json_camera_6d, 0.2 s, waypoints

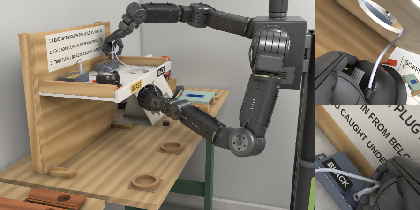R -185 -198 1583, -2 96 27, -100 -4 6, 1, tips 15 28 90, 16 47 91, 5 37 56, -8 35 49, -18 34 45. L -25 -34 1586, -10 -15 98, 98 14 12, 77, tips 13 3 104, 18 -89 103, 3 -84 106, -11 -81 103, -23 -83 88. Base. Camera 588, -1 -96 -28
{"right": {"position": [-0.185, -0.198, 1.583], "rotation": [-0.064, 0.265, -0.962, -0.998, -0.035, 0.057], "gripper": 0.001, "thumb": [0.015, 0.028, 0.090], "index": [0.016, 0.047, 0.091], "middle": [0.005, 0.037, 0.056], "ring": [-0.008, 0.035, 0.049], "little": [-0.018, 0.034, 0.045]}, "left": {"position": [-0.025, -0.034, 1.586], "rotation": [0.153, -0.979, -0.133, 0.983, 0.137, 0.119], "gripper": 0.077, "thumb": [0.013, 0.003, 0.104], "index": [0.018, -0.089, 0.103], "middle": [0.003, -0.084, 0.106], "ring": [-0.011, -0.081, 0.103], "little": [-0.023, -0.083, 0.088]}, "base": [0.000, 0.000, 0.000]}

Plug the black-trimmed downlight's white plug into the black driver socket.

{"right": {"position": [-0.184, -0.195, 1.583], "rotation": [-0.064, 0.265, -0.962, -0.998, -0.034, 0.057], "gripper": 0.000, "thumb": [0.016, 0.031, 0.089], "index": [0.016, 0.044, 0.090], "middle": [0.005, 0.037, 0.056], "ring": [-0.008, 0.035, 0.049], "little": [-0.018, 0.034, 0.045]}, "left": {"position": [-0.025, -0.034, 1.586], "rotation": [0.154, -0.979, -0.133, 0.983, 0.138, 0.119], "gripper": 0.061, "thumb": [0.015, -0.032, 0.103], "index": [0.017, -0.071, 0.108], "middle": [0.004, -0.069, 0.105], "ring": [-0.010, -0.077, 0.104], "little": [-0.023, -0.083, 0.088]}, "base": [0.000, 0.000, 0.000]}
